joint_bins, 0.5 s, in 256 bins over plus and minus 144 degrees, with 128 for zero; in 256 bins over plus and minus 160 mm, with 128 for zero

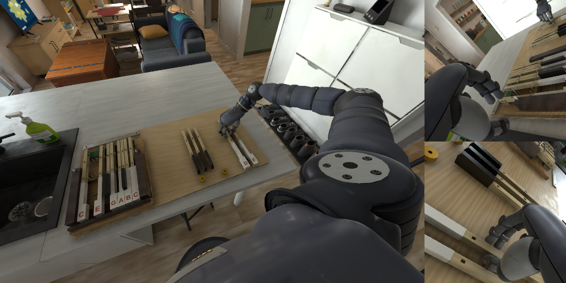R joints 56 72 -75 86 122 -61 -82, 470 -369 941, 1 3 -100, 19 98 3, 14, tips 15 32 124, 24 61 126, 6 61 125, -10 40 66, -21 39 59. L joints 57 75 -53 79 141 -72 -77, 520 381 1132, 16 -41 -90, -32 84 -44, 27, tips 15 -26 124, 24 -68 125, 6 -68 125, -10 -40 66, -21 -39 60. Torso joints 793. Base. Camera 113 -41 1497, 51 -34 -79, -55 -83 0

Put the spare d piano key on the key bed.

128 128 128 128 128 128 128 0 129 133 127 128 125 127 128 125 127 128 128 127 128 128 128 128 128 128 128 128 128 128 72 128 128 128 128 128 128 128 128 128 128 128 128 128 128 128 128 128 128 128
